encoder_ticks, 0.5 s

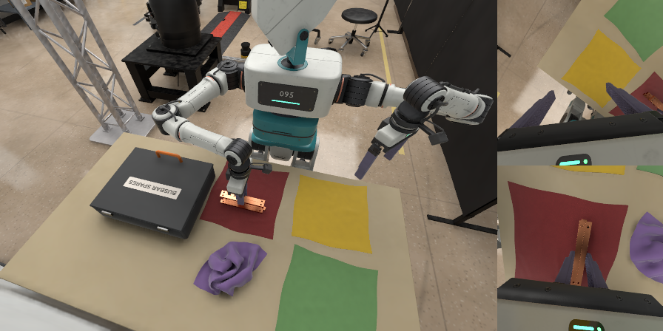R joints 86 28 -83 101 -92 96 -16, 438 -89 56, 0 0 -100, 100 -1 0, 27. L joints 114 75 -79 125 116 -113 104, 306 317 217, 0 0 -100, 73 -68 0, 128. Torso joints 330. Base. Camera 822 54 780, -58 -17 -79, -26 97 -2
3026,2364,1103,3200,996,3139,1866,27,3345,2896,1149,3471,3372,759,3229,128,330,0,0,2048

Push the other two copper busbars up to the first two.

3002,2366,1088,3192,968,3113,1854,16,3344,2897,1149,3471,3373,760,3229,128,330,0,0,2048
